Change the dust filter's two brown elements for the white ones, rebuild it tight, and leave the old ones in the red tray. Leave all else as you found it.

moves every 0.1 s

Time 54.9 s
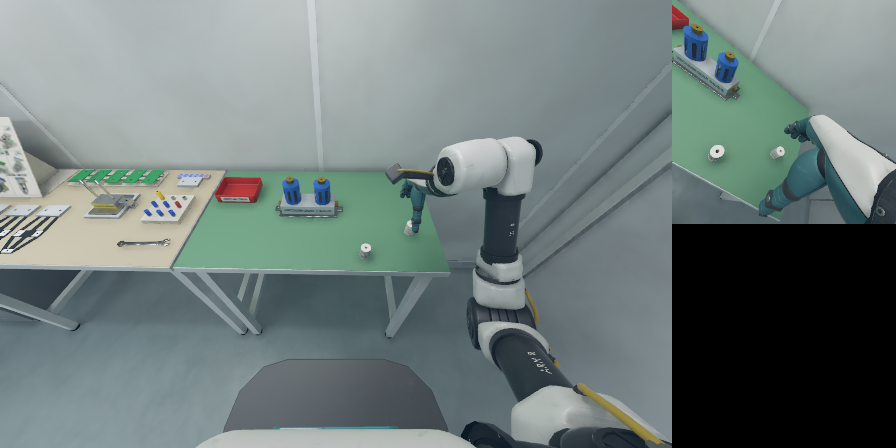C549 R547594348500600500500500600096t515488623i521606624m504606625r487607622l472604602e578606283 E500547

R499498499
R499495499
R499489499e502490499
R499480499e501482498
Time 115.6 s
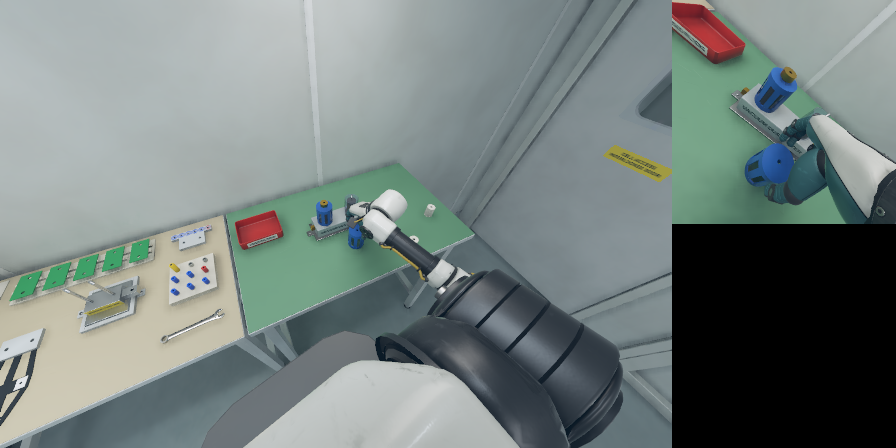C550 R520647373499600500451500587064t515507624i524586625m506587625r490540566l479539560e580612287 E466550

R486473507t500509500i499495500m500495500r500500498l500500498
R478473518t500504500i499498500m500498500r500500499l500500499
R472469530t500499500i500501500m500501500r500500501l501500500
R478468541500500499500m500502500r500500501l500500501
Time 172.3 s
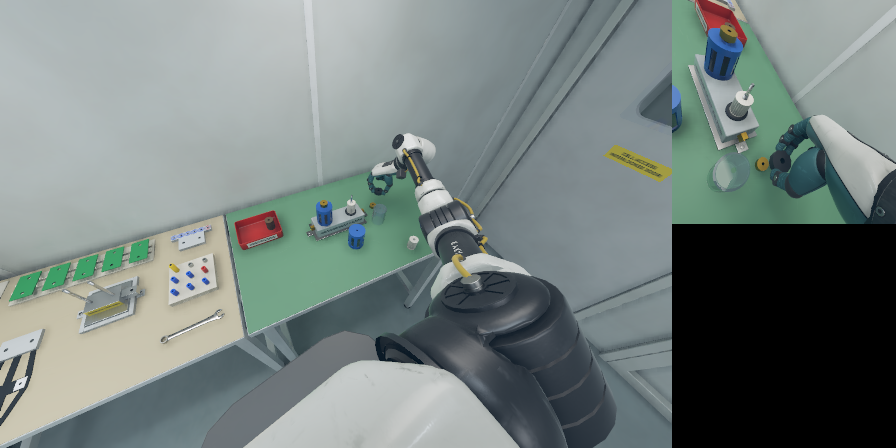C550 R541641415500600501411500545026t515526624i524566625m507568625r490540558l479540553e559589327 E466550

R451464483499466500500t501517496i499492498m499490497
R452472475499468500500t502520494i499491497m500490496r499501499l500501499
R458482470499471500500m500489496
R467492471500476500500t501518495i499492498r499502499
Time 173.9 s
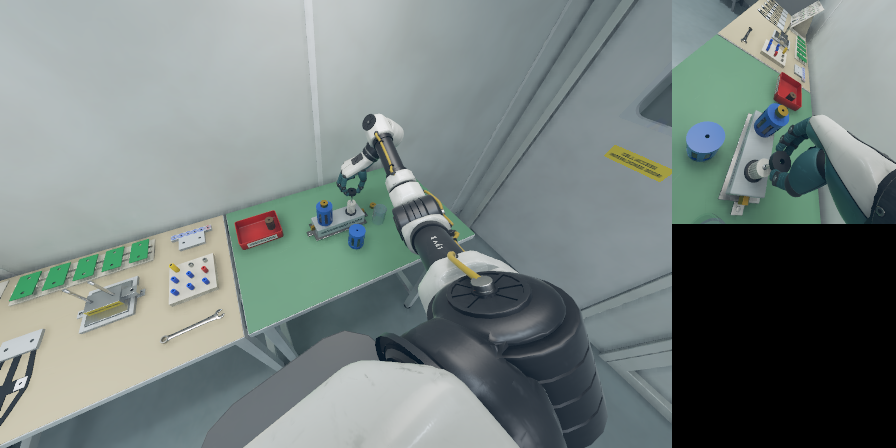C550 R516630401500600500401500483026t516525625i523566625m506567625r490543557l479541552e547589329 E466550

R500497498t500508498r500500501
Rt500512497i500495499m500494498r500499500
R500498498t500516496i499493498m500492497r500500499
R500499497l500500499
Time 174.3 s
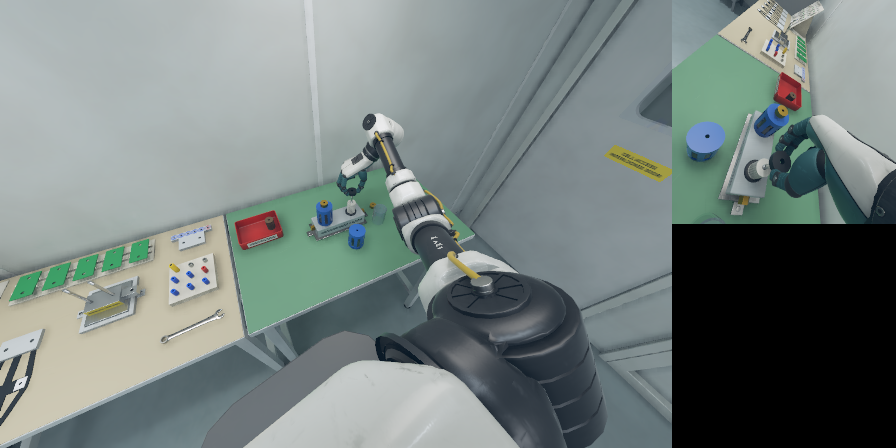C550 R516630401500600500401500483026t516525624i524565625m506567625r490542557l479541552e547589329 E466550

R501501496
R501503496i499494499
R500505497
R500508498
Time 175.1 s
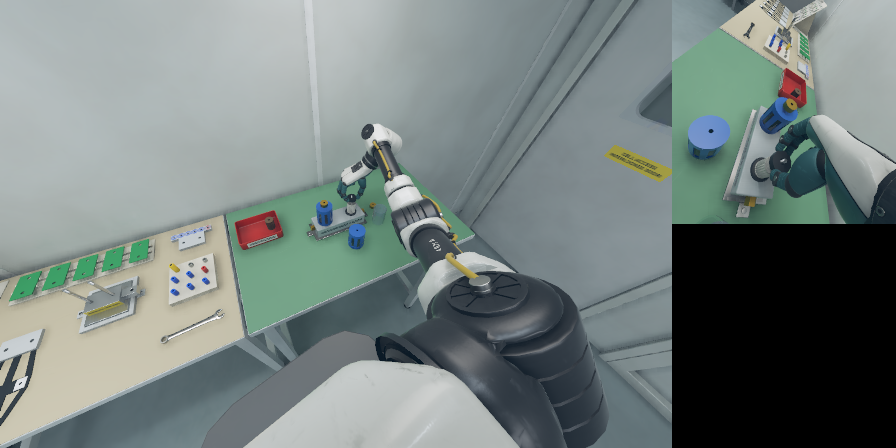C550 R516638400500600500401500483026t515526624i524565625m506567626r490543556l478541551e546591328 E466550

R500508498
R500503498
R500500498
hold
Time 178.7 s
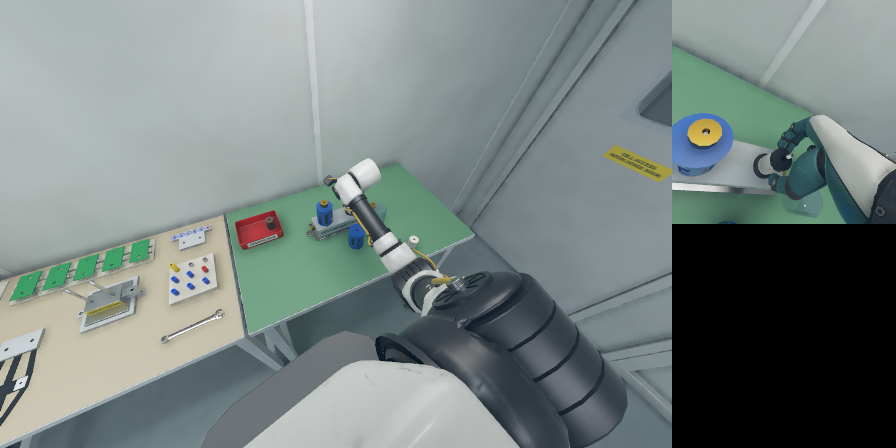C550 R516642400501600500480500598039t515520625i523574626m506574626r490540565l479539559e548615305 E466550

R500497499500446501500r500501502
R500497499500450501500
R500497500500451501500
R500498500499452501500
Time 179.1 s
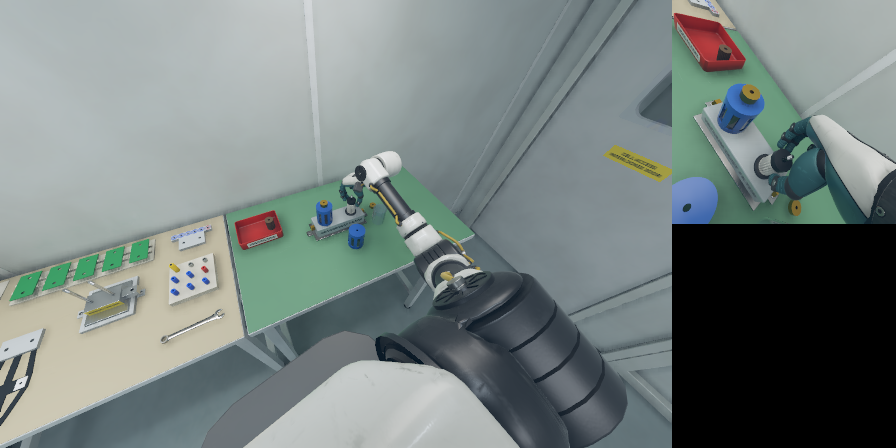C550 R516642400501600501419501559039t515520625i523573626m506574626r490540566l479539559e561607311 E466550

R500498500499453501500t500503500i500496500m500497500
R500497500499456501500t500506500i500494500m500494500
R500497499500458501500i500494500
R500497499500461500500t500505500i500499500m500499500
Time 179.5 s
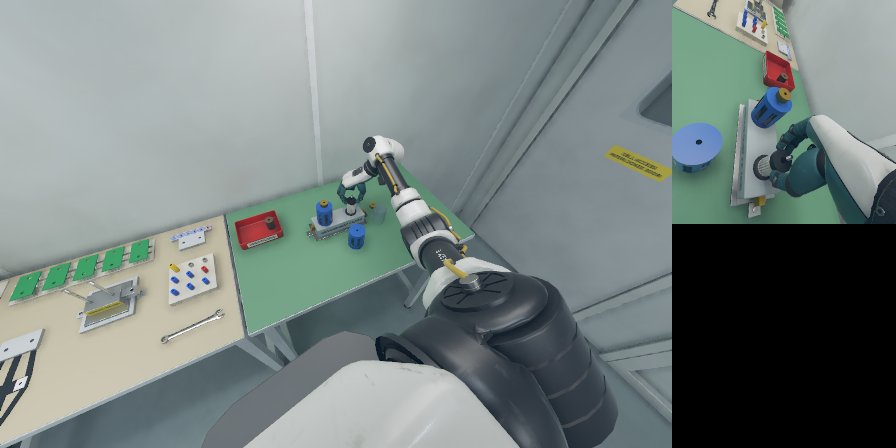C550 R516642400500600500400500501029t515525625i523568626m506569626r490540566l479539559e552597323 E466550

R499497498500474500500t501507498i500496498m500497498r500500499
Rt502520494i499489497m499490496r500500497l500500498
R500498498500510500500t503532488i498484495m499485494l501500497
R500497498500528499500t503536484i498483494m499484493r500500497
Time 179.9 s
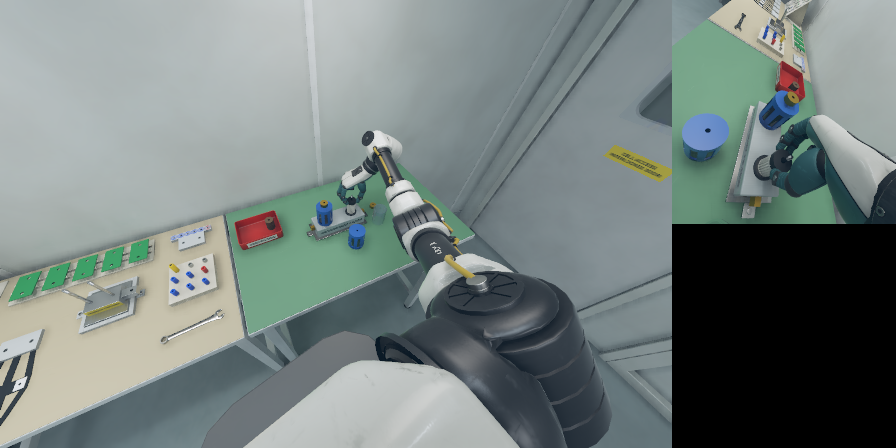C550 R516642400500600500400500496025t516527624i523566625m506567624r490540564l479539557e548593327 E466550

R500497498501537499500t503535486i498484495m500485494r500500497l501501497
R499497498501542500500i498483494m500484493r500500497
R499497498501546501500t503531488i498484495m500485494r500500497l500500498
R499497498500547501500t502525491i498488496m500488496r500500497l500500498
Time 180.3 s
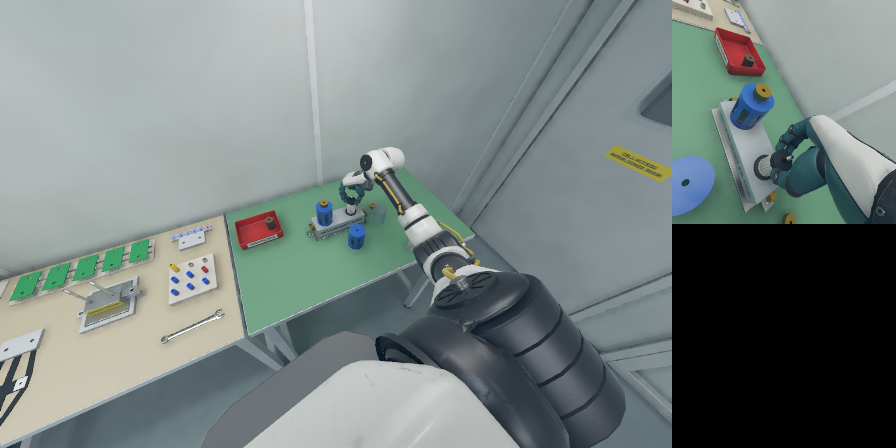C550 R516642400500600500416500555024t515527624i524565625m506568625r491540560l479540554e560603315 E466550

R499497498500547500500t501518495i498491498m500491498l500500498
R499498498500548499500t501512497i498494499m500494498r500501497l500501498
R499498498501551499500t502509498i499496499m499495498l500501498
R500498499500554499500t502505499i499497499m499496499
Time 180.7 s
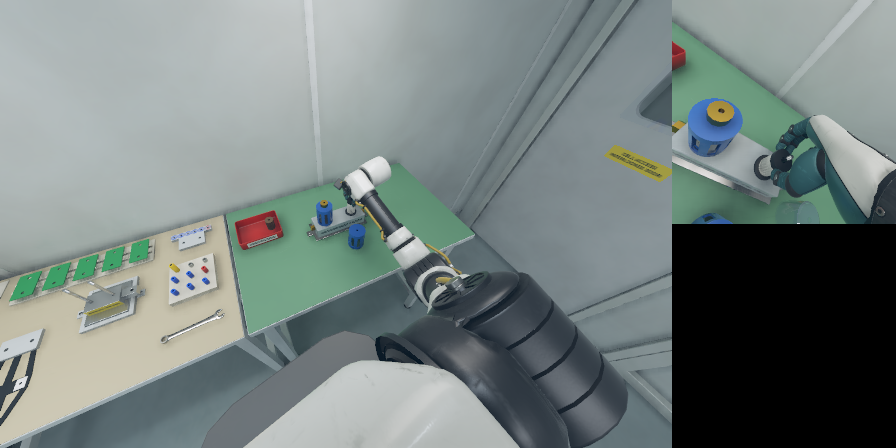C550 R516642400499600500473500596026t515527624i524567625m506569625r491541557l479541552e555613306 E466550

R500498499500556499500t502506499i499496499m500495499r499502499
R500498499500557499500t501511497i499493498m500493498r499502500
R500498498500558499500t501519494i499489497m500490496l500500501
R500498498499558499500t502521494i499488497m499488496
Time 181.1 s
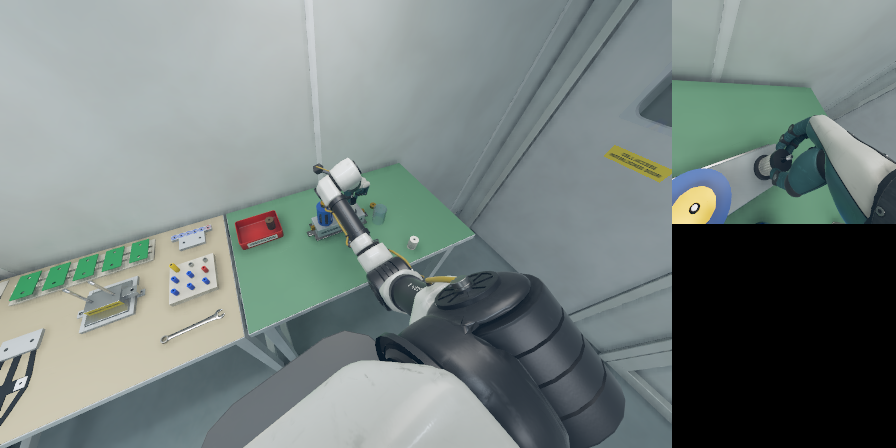C550 R516642401498600500551500586025t516527624i524567625m506568625r490543557l478541552e534616305 E466550

R500498498499558498500t502522493i498487497m499488496r500500499l500501500
R500498498499558498500t501522493
R500498497499551499500t501521493i498489497m500489496
R500498497499544499500t501519495i498490497m500490497l500500499
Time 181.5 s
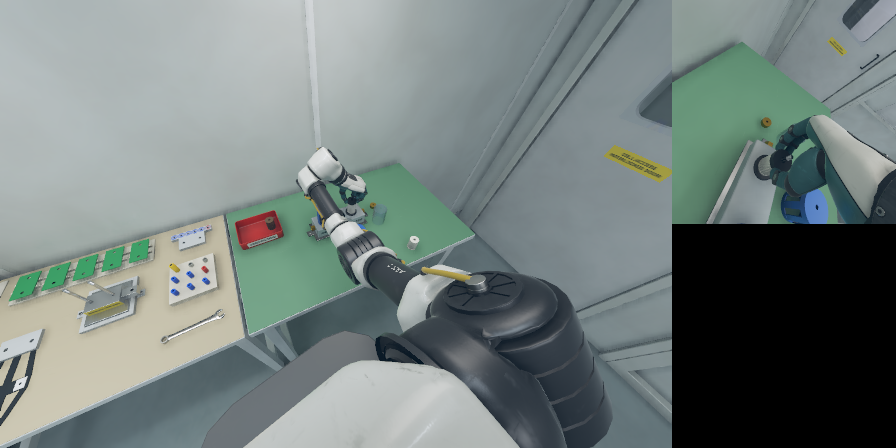C550 R516642401500600501596500526025t516527624i524566626m506568625r490543556l478542551e517604315 E466550

R500498496499538500500t500513497i499493498m500493498
R500497496500523500500t500505499i500498499m500498499l501500500
R500498496500505500500t500499500i500501500m500501500l500500501
R499498496499483500500t500497500i500503500m500503500
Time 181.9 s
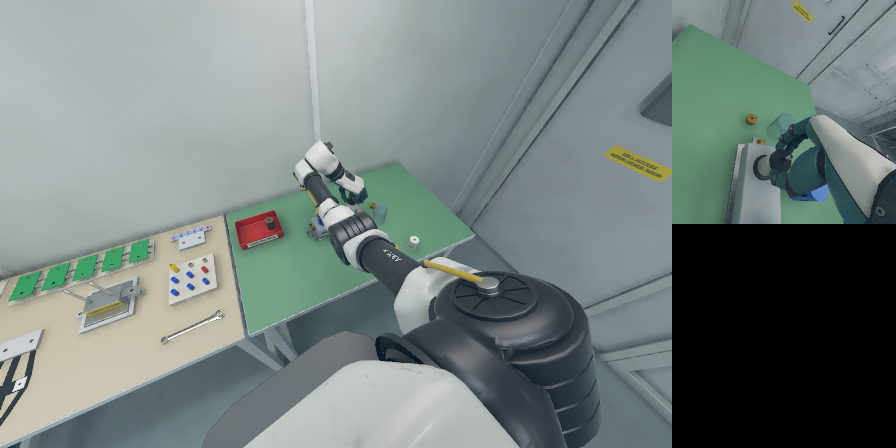C550 R516642400500600500600500502028t517525625i524568626m506569625r490543556l478542551e512595321 E466550

R499498497499466500500t500496500i499505500m499505500
R500498497500456500500t498495500i499507500m500506500r500500503l501498503
R500498498500450500500i499506500m500503500r500499504l500499503
R500499499500445500500i500502500r500498507l501498505
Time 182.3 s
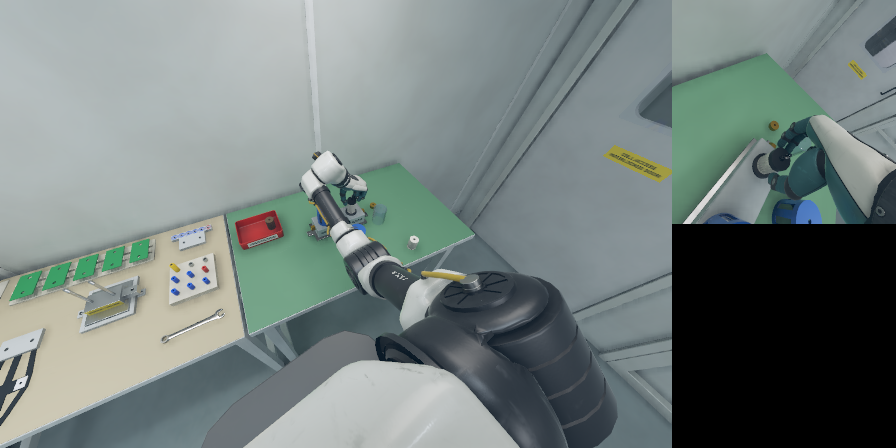C550 R516641401500600499578500563040t516520625i523575626m506574625r490542559l478541554e521609312 E466550

R500499499501442500500l500500503
R500498498501443500500r500501503l500500503
R500498498500442500500i500499500r500500502l500500502
R499498498500443501500r500500502
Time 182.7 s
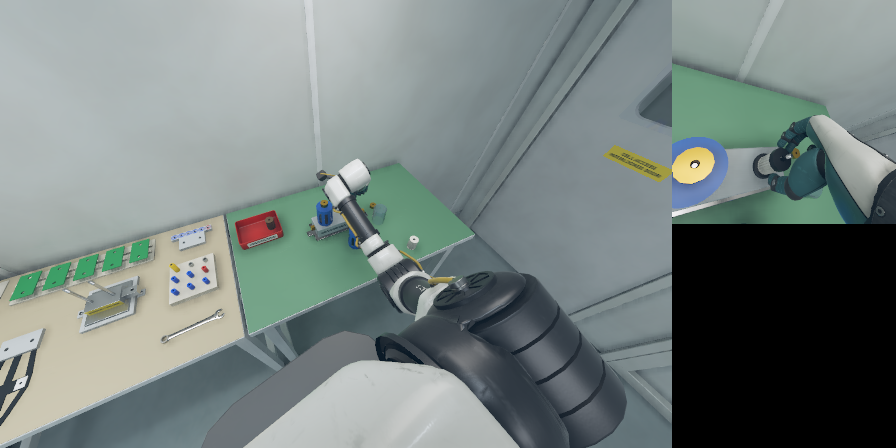C550 R516642400501600500506500600039t515520625i524574626m506574625r490541564l478540558e540616305 E466550

R499498498500444501500r500499502
R500497498500446501500l501500501
R500497499500449501500
R500497500499451501500l501499501
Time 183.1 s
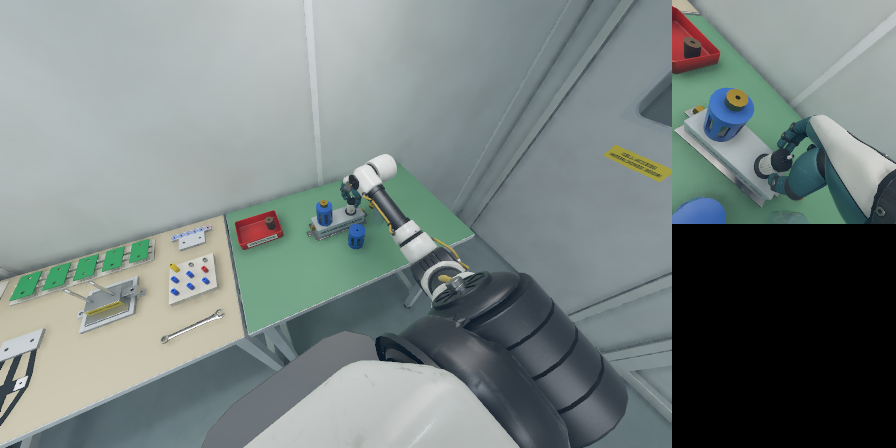C550 R516642400501600500436501577039t515520625i524574626m506574625r490541566l479540559e559610308 E466550

R500498500499452501500
R500498500499452501500
R500498499499454501500t500505500i500494500m500495500
R500497499499458501500
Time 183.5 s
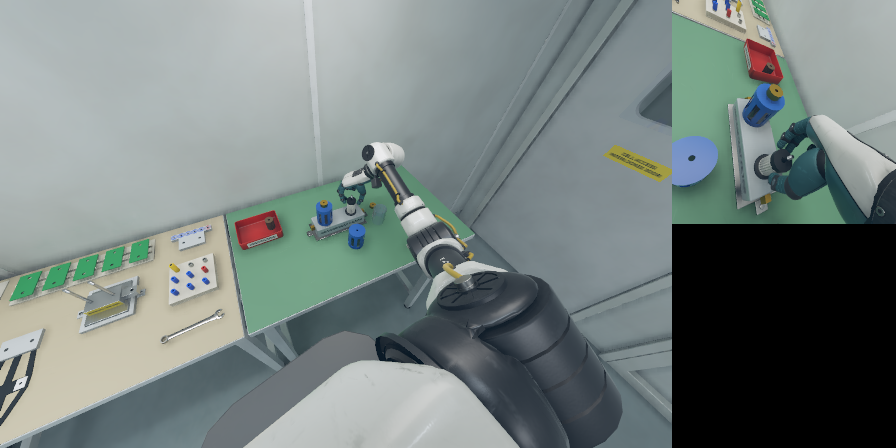C550 R516642400501600500402501520034t515522625i524571626m506572625r490540566l479539560e556600319 E466550

R500497499500461501500t500505500i500494500m500495500
R499497499500468501500t499502500i500499500m500498500
R499497498500482500500t500511497i499494498m500495498r500500499l500500499
Rt502528491i498486496m500488495r500500497l500500498
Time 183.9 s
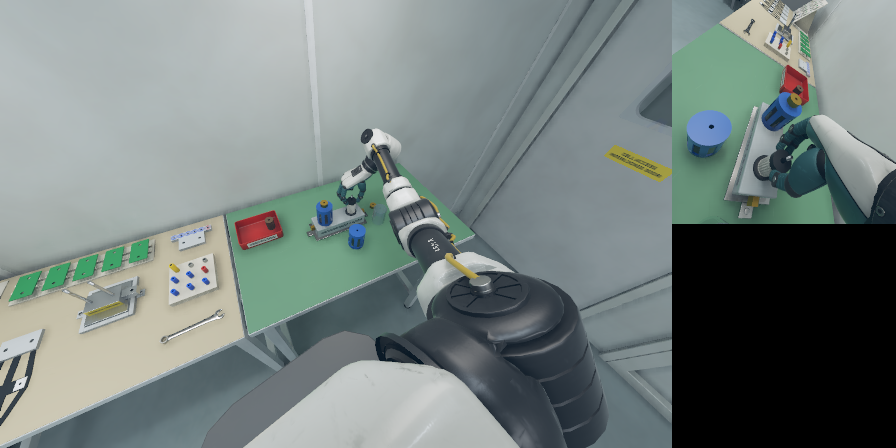C550 R516642400500600500401500483027t516525624i523567625m506568625r490540565l479539559e545591328 E466550

Rt504541482i498480493m500481492l501500497
Rr500500497
Rt503537483i497480493m499481492r500500497l501501497
Rt502533486i497483494m499483493
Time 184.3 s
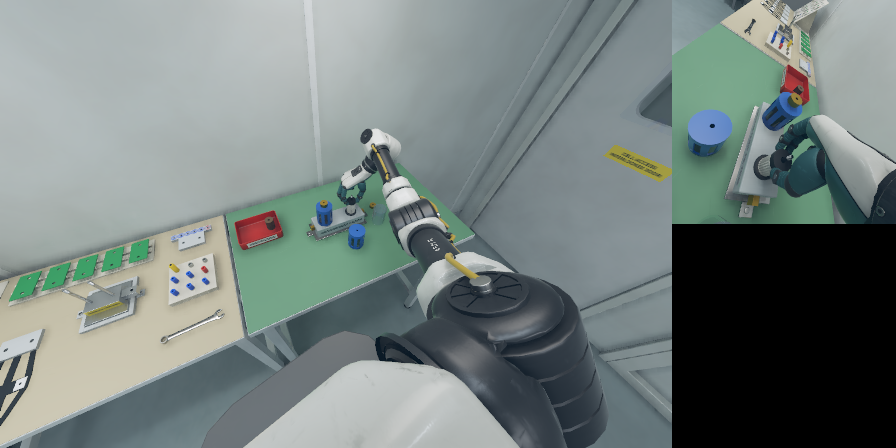C550 R516642400500600500401500483024t516527624i524566625m506567625r490540561l479540555e545591328 E466550

R498496497t501526490i497486496m499487495r500500497l500500498
Rt501518494i499491497m500491497r500500497l500500498
R498496498t501514496i499493498m500494498l500500498
Rt501511498i499496499m500496499r500501497l500501498
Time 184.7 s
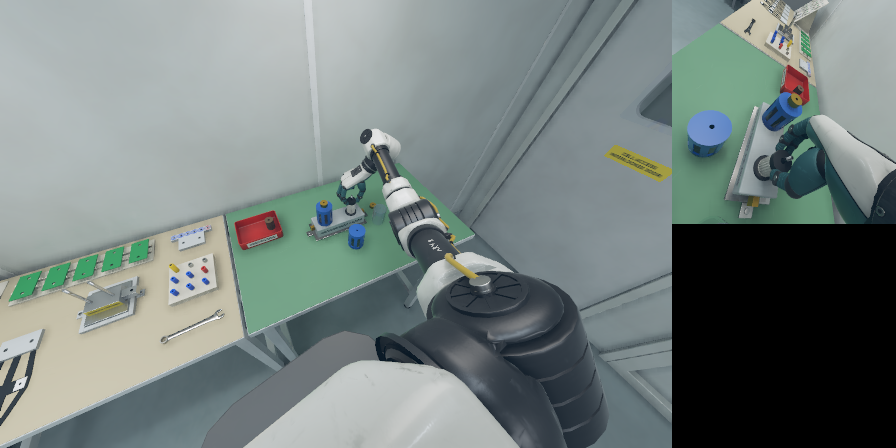C550 R516642400501600500401500484026t516525624i524565625m506567625r490540558l479540553e545592328 E466550

Rt500509498i499497499m500497499
Rt501512497i499496499m500496499l500501499
R499497498500502500500t501518496i499493499m500493498r499502499l500501499
R499497498500514500500t502524492i499490497m500490496
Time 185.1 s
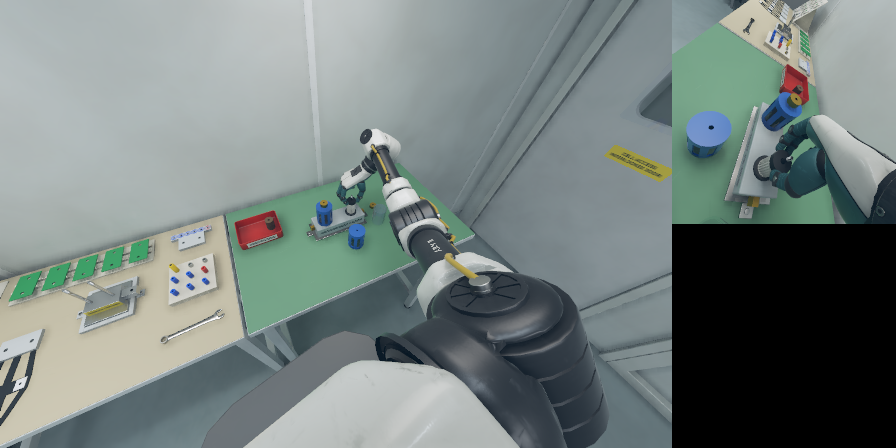C550 R516642400501600500401501486026t516525624i524565625m506567625r490542556l478541551e545592328 E466550

R499497498500528500500t502526492i499489497m499489496
R500497498501537500500t502522494i499492498m499491497
R499497498501542501500t502520495m499492498
R499497498501545501500t502517496i498494498m500493498
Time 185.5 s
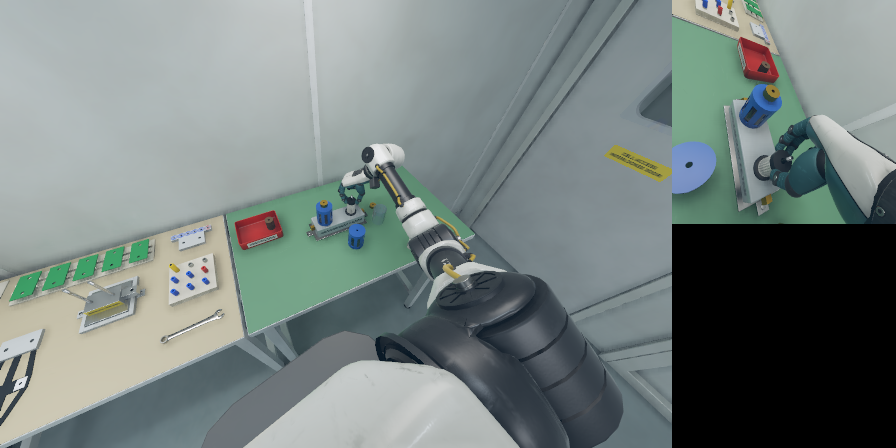C550 R516642400500600500408500540025t515526624i524565625m506567625r490543556l478541551e557601318 E466550

R499497498500548500500t501509498i499497499m500496499r500501499
R499497498500548500500t502508498m500497498
R498498498500548500500t502506498r500501500
R499498498500550500500t502505499i499497499m500496499r500499501l500500501
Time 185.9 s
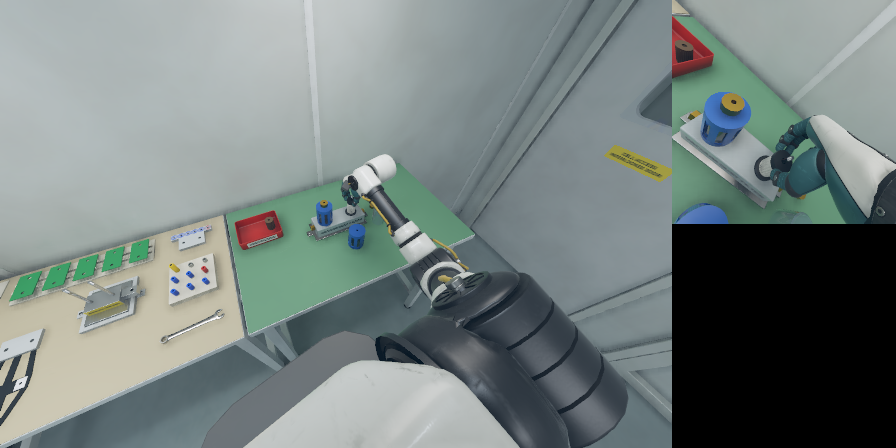C550 R515641400499600500454500589026t515526624i524566625m506569625r490543556l478541551e558610308 E466550

R500498499500554499500t502509498i499495499m500493498r500499502
R500498499500556499500t502516496i499491498m500489496
R500498499500557498500t502523493i498487496m500485494
R501498498500558498500t502521493r500501499
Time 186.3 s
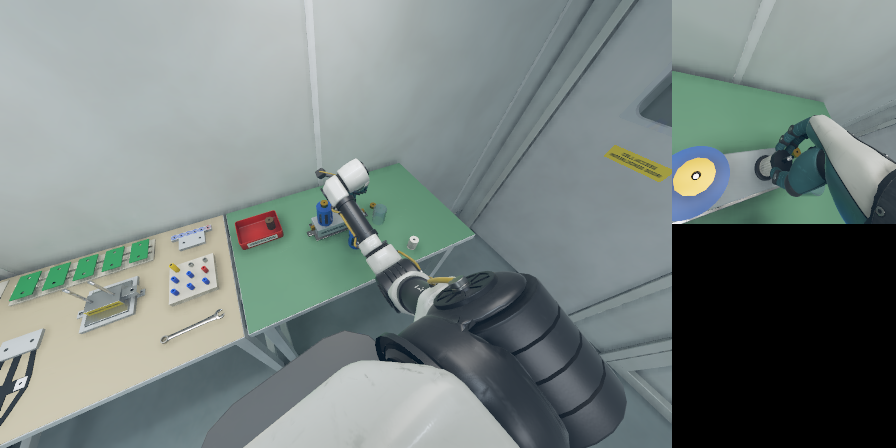C550 R515641401499600500532500595024t516528624i524566625m506569625r490542558l478541552e539616304 E466550

R501498498499559498500t501518494i498489496m500487495l501500499
R501498497499559499500t501515495i499491497m500490496
R500498497499557499500t500514496m499489496r500500499
R500498496499551499500t500515496m499488496
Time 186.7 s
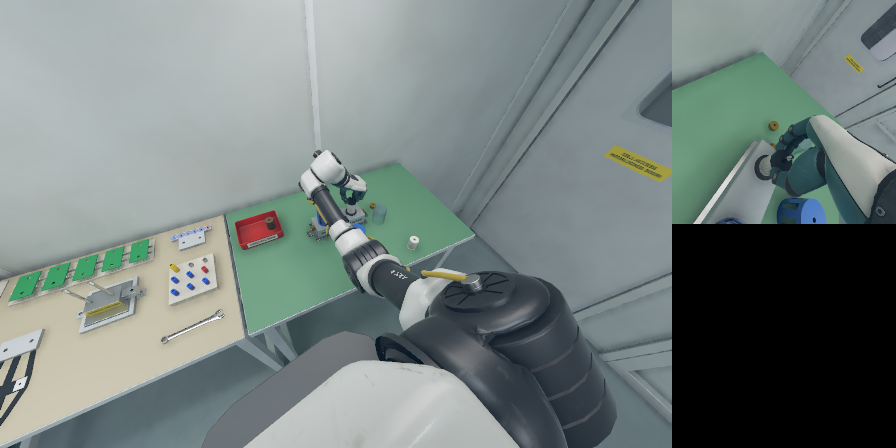C550 R516642401499600501591501542024t517528624i524566625m506569625r490543556l478541551e520608312 E466550

R500498496499545499500t500518495i498490497m499487495
R500498495498539499500t500514497i498492498m500490497
R499497495498524499500t500505499i500497499m500497499
R499497495498505499500t500499500i500501500m500501500
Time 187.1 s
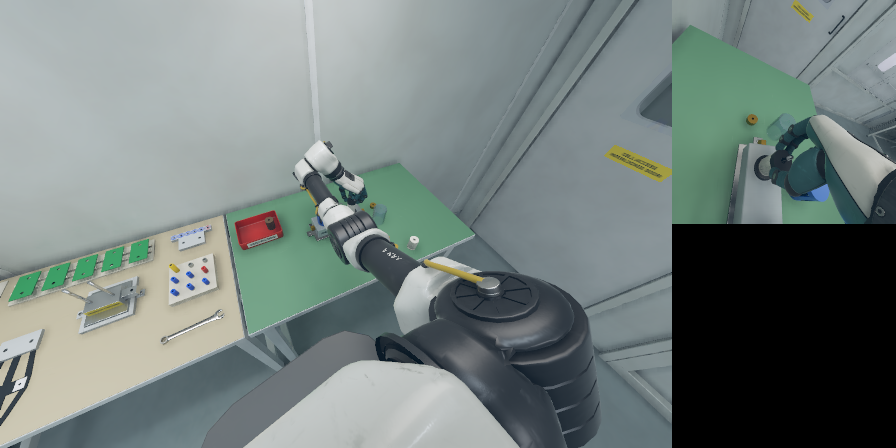C550 R516641401500600501600500499025t518527624i524566625m506569626r490543556l478541551e511594322 E466550

R499498495499483500500t500497500i500503500m500503500
R499498495499467500500t499495500i500505500m500505500
R500498496499457499500t498494500i500506500m500505500r500500503l500500503
R500499498499449499500t498495500i499505500m500502500r500499504l500499503
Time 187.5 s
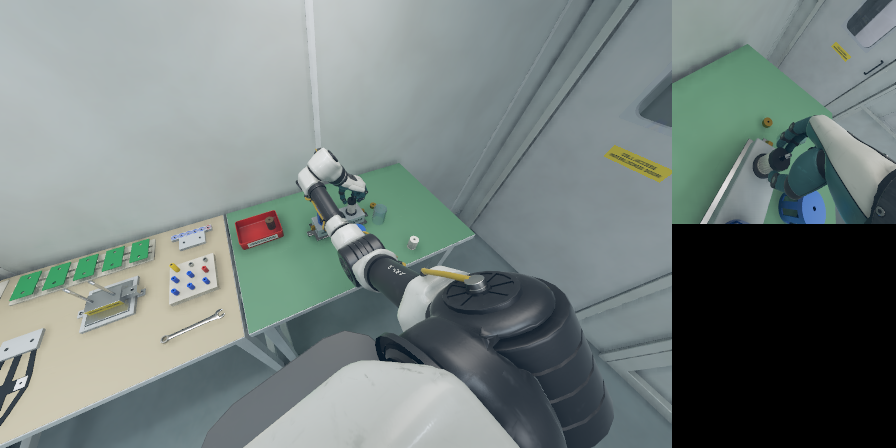C550 R516641401500600500589500546037t517522624i524573626m506575626r490543558l478541553e517606315 E466550

R500499498500445500500i499502500r500498507l501498506
R500499498500443500500t499499500l500498504
R500498498500442500500i500499500r500500503l500500503
R500498498500443500500r500500502l500500502
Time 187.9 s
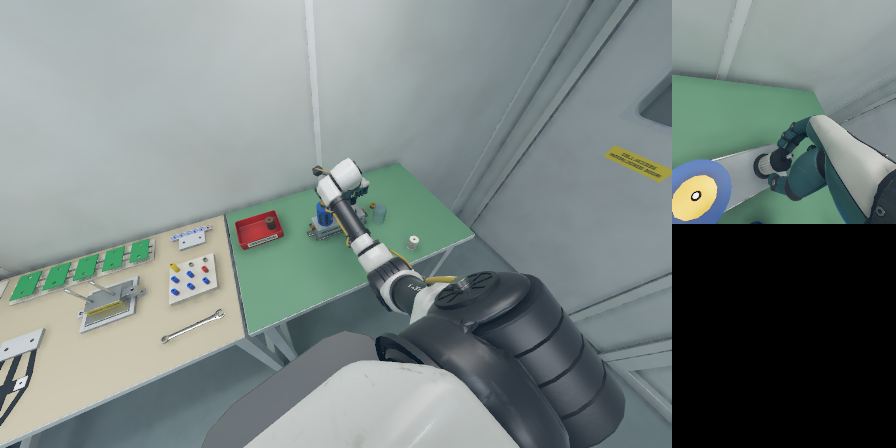C550 R516642400501600500527500596039t516520624i524574626m506574626r490541564l478540557e534616305 E466550

R500498498500443501500r500500502
R500498499500444501500
R500498499500446501500r500499501l500500501
R500498499499449501500r500499501
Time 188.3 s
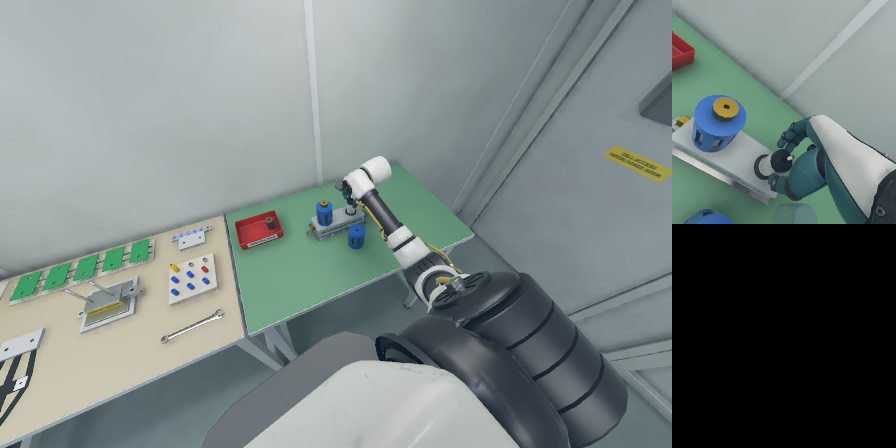C550 R515642400501600500449500586039t516520624i524574626m506574626r490540566l478539559e555612306 E466550

R500498499499451501500
R500497499499453501500
R501498499499452501500
R501497500499454501500t499505500i500495500m501494500
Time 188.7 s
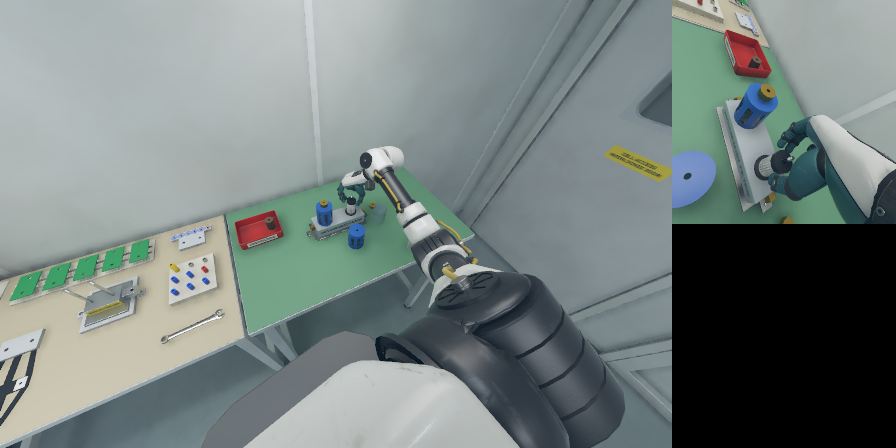C550 R516642400501600500406501535039t515520624i524574626m506574626r490540566l478539559e559603316 E466550

R500497500499458501500
R499497499500460501500t500504500i500494500m500494500
R499498498500469501500t500504500i500496500m500496500
R499497498500484500500t501516496i499492498m499492497r500500499l501500499
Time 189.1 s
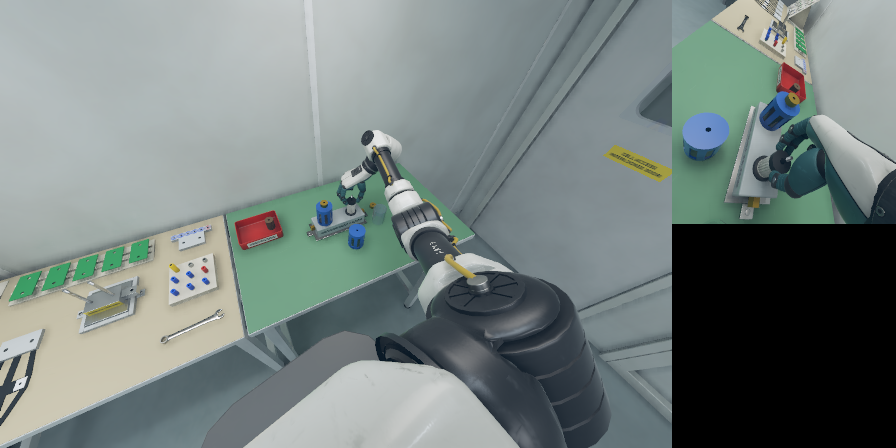C550 R516642400499600500401499486029t516523625i524567626m506567626r490540566l478539559e547593327 E466550

R500497498500504499500t503535487i498484495m499484493r500500497l501500497
R500498498500523499500t504543480i497481492m499480490
R500498498500535500500t503537484i498484494m500483492r500500497
R499497498500541500500t502534487i498484495r500500497l501500498
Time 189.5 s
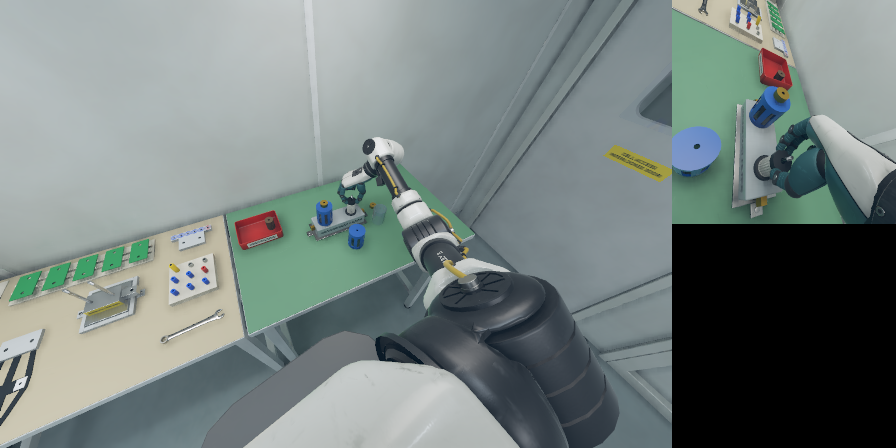C550 R516642400500600500402500520024t516527624i524565625m507567625r490540563l479539556e553598322 E466550

R499497498500544500500t502529489i499487496m499485494l501501498
R498498498501547500500t502522494i498491498m499488496r500500497l500500498
R499498498501548500500t503516496i498494498m499491497r500500497l500500498
R499498498501549500500t502511498i499496499m500493498l500500498
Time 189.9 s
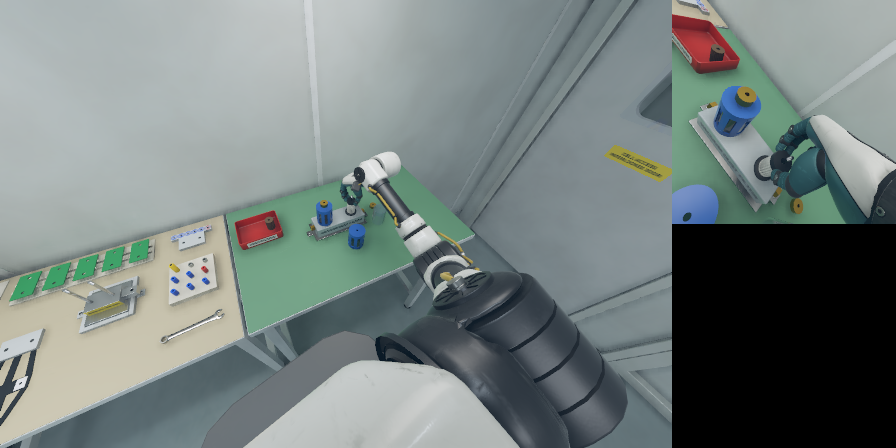C550 R516642400500600500435500576025t514526624i523566625m506568626r490540559l479540554e560607310 E466550

R499498498500551500500t502507498i500497499m500494498r500501497l500501498
R499498498500554500500t502505499i500498500m500495499r500501498
R499498498500556499500t502504499r499502500
R499498498500557499500t502508498i499495499m500492497
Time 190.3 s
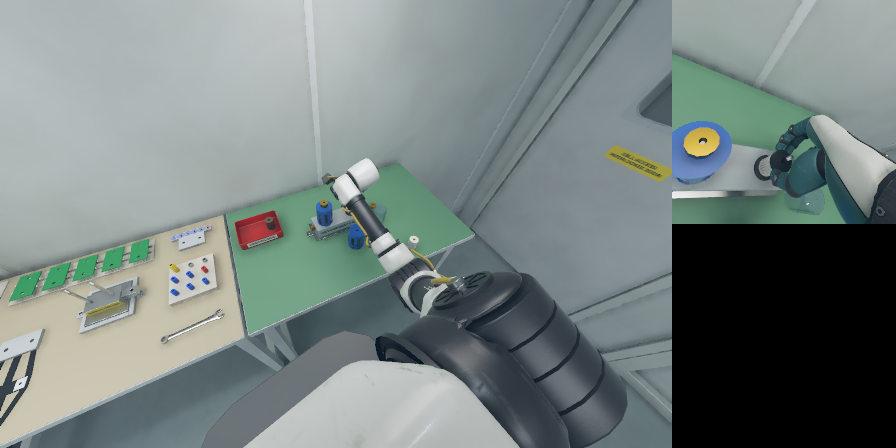C550 R515641400499600500506500600027t515526624i524567626m506569626r490541558l479541552e546616304 E466550

R500499498500558499500t502513497i499492498m500489496r499502500l500501500
R500499498499558499500r500501499
R500499497499559498500t501515496i498491497m499488495l500501499
R499499497499559498500r500501499
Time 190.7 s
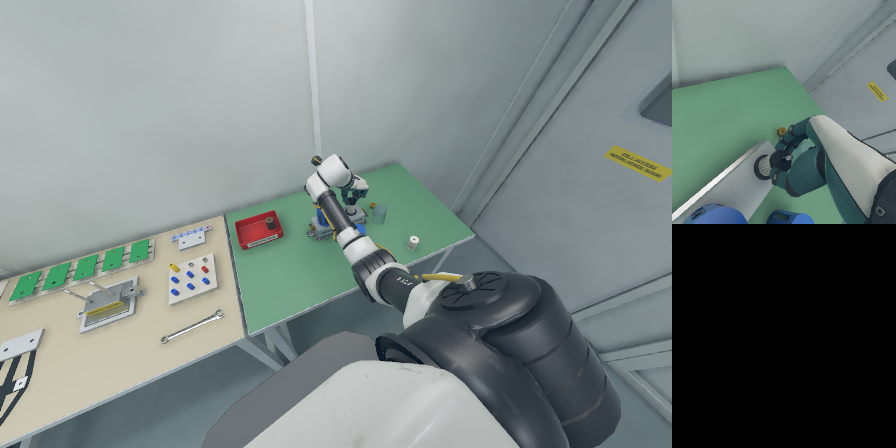C550 R516642401499600501577500563025t517527624i524566625m506568626r490542557l478542551e525612308 E466550

R499498497499554499500m499488496r500501499
R499498496499547499500t500516496i499490498m500488496
R499498496499541499500t501518495i499490497m500487496
R499498496499527499500t500508498i499495499m500494498
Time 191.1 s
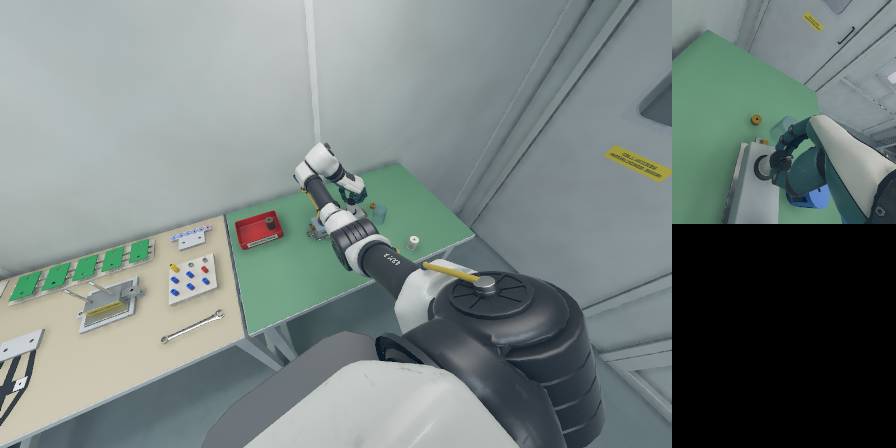C550 R516642401500600501600500504025t517527624i524566625m506568626r490543556l478542551e513598320 E466550

Rt500499500i499501500m499500500
R499498496499490500500t500497500i499503500m500503500
R499498496499471500500t500496500i500505500m500504500
R499498496499459500500t499494500i500505499m500504499r500499502l500499501
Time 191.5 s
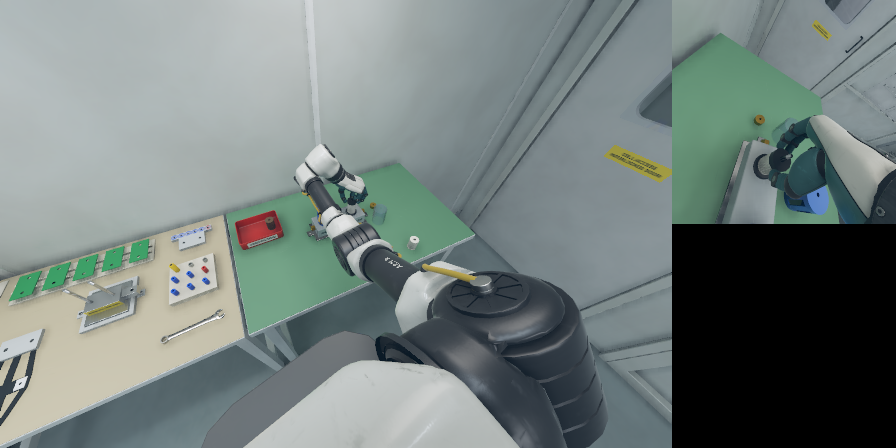C550 R516642401500600500597500526033t517524624i524571626m506572626r490543556l478542551e514600318 E466550

R499498497500451500500t498495500i500505499m500503499r500498506l501498505
R500499498500446500500t498497501i500503500r500499504l500499504
R500499498500444499500t499499500i500500501r500497504l501498504
R500498498500443500500r500498504l501498503
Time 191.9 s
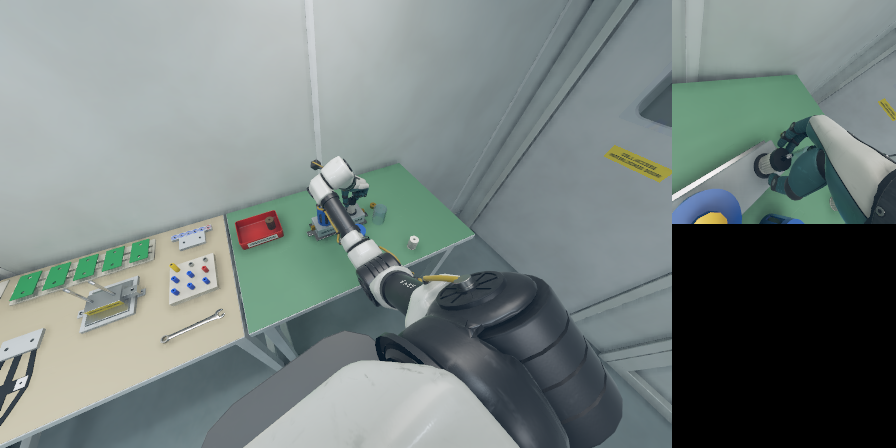C550 R516642400500600500551500586039t515520624i524574626m506574625r490540562l479539556e528614307 E466550

R500498498500443500500i500499500l501499504
R500498499501443500500
R500498499500444501500r500501501
R500498498500445501500r500501501
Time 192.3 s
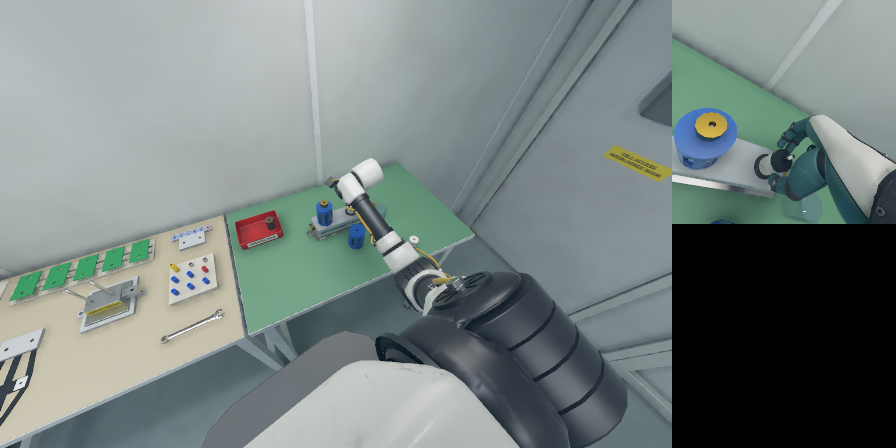C550 R515642400501600500472500596039t515520624i524574625m506574625r490540565l479539559e549615305 E466550

R500497499500448501500
R500497499499451501500
R500497500499452501500
R501498500499453501500
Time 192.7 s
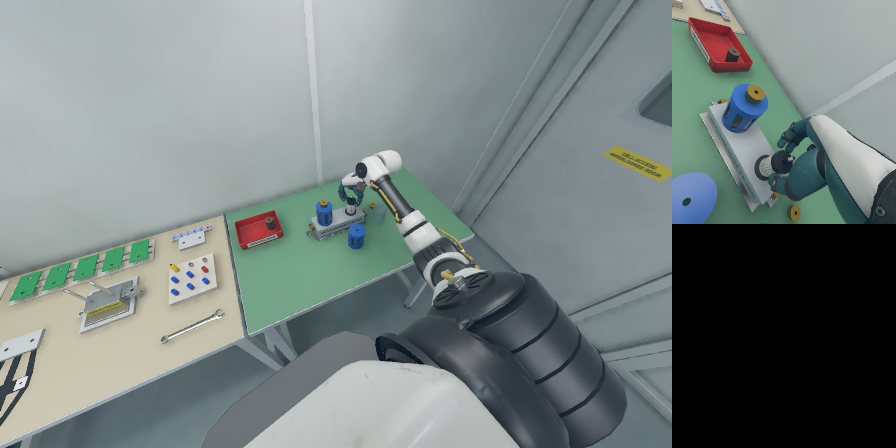C550 R515642400501600501416501554039t515520624i524574625m506574625r490540566l479539559e560606312 E466550

R501498500499454501500t500504500i500495500m501496500
R500498500499456501500
R499497499500459501500t500504500i500495500m500496500
R499497498500465500500t500504500i500496500m500495500
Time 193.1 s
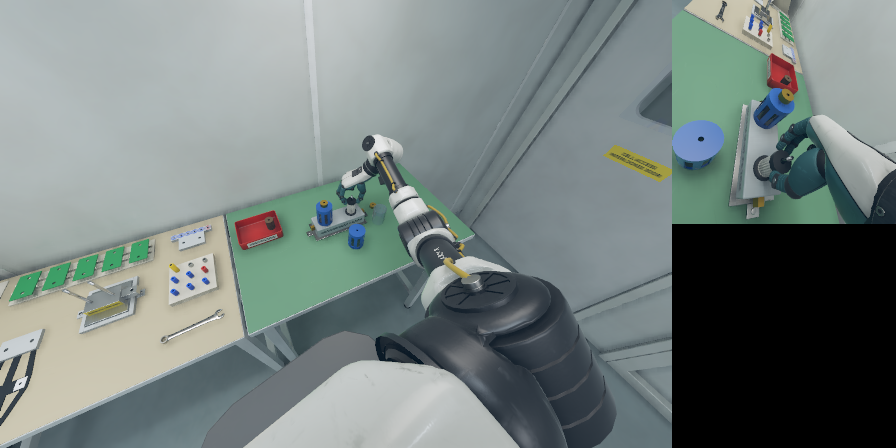C550 R516642400500600500400500496031t516523624i524568625m506570625r490540566l479539559e551596324 E466550

R499497498500478500500t499500500i500499500m499500500
R499497498t500514497i499494498m500495498r500500499l500500499
Rt502534488i498485495m499486494r500500497l500500498
Rt505548476i497477491m499478490l501500497
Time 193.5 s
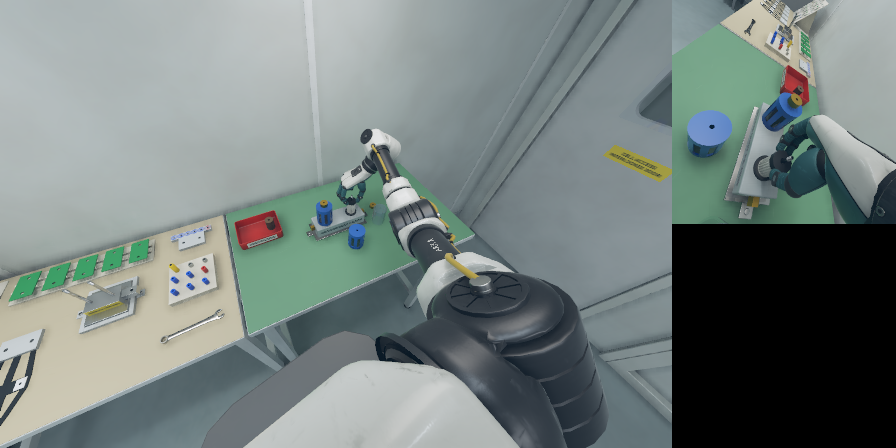C550 R516642400500600500401500483025t517526624i523565625m506567624r490540564l479539558e545591328 E466550

Rt504545477m499480490r500500497
R499497499500510500500t504543479m500479491r500500497l501501497
R498498499500525500500t503538483i498480493m501481493
R498497498501536500500t501532487i499484495m501485495r500500497l500500498
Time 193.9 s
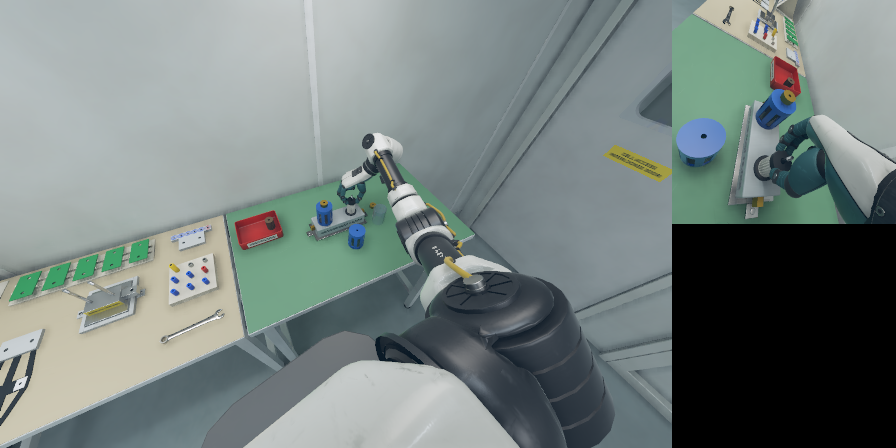C550 R516642400500600500400500506024t517526624i524564625m507566625r490540561l479540555e550595325 E466550

R499498498501541500500t500525492i499489497m500489496r500500497l500500498
R499498498500544500500t500517495i498493498m499493497l500500498
R499498498500547500500t501511497i498496499m499495498r500501497l500501498
R499498498500548500500t502507498i499497499m499496499l500501498
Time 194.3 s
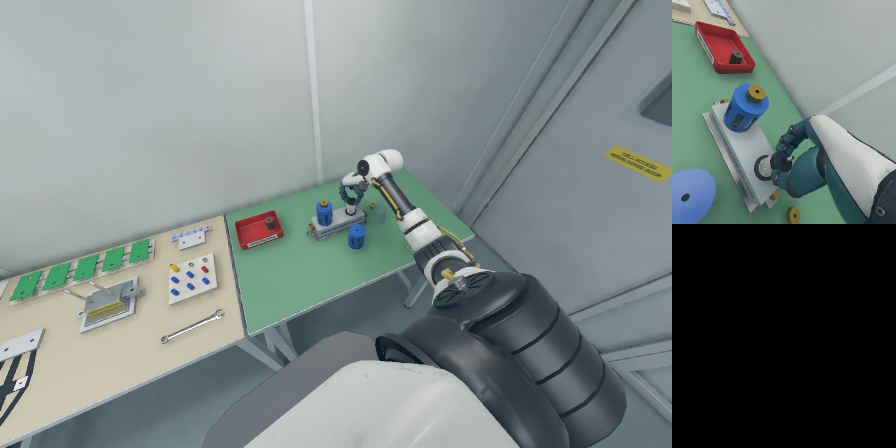C550 R516642400500600500424500565026t514526624i524565625m506568625r490541557l479540552e560605313 E466550

R499498499501547500500t502505499i500498499m500497499
R499498499500549500500t503508498i499496499m500494498r499502500l500501500
R499499498500553500500t503515496i499492498m500490497
R500499498500555499500t504526491i498486496m499485494
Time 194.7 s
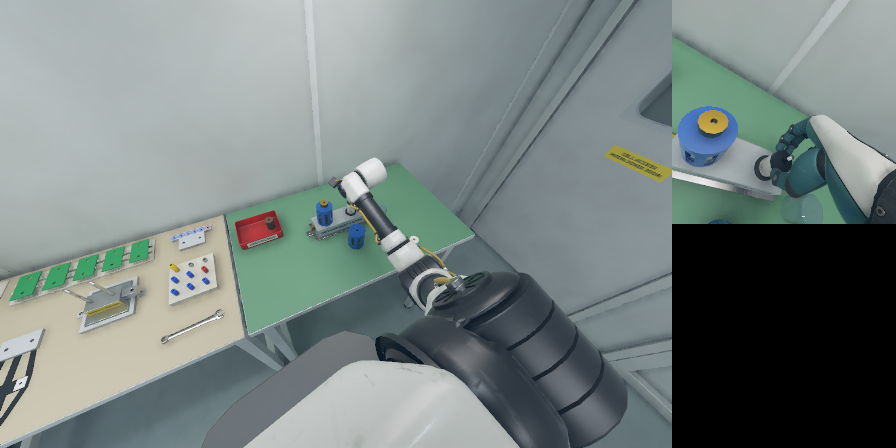C550 R515642400499600500485500599025t516527624i524566625m506569625r490542557l478541552e552614305 E466550

R500499498500557499500t504531488i498482494m499481492
R500499498499558499500
R500498498499559499500t502529489m500482493r500501499l500500499
R500498497499559499500t502527491i497484495m500483494
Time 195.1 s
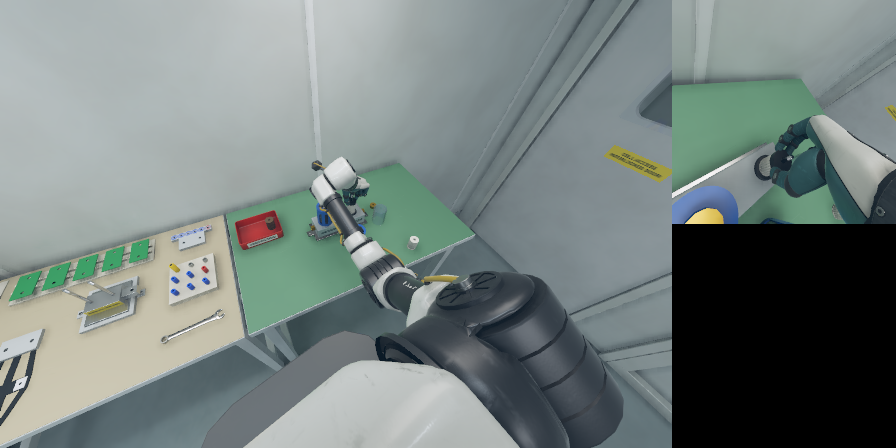C550 R516642401499600501563500577023t517528624i525565625m506568625r490543557l478542551e530615306 E466550

R500499497499558499500t501523492i497487496m500487495
R500498497499553499500t500517495i497490497m499489496
R500498496498546499500t500512497i498493498m499492497
R499499496498541500500t499507499i499495499m500494499
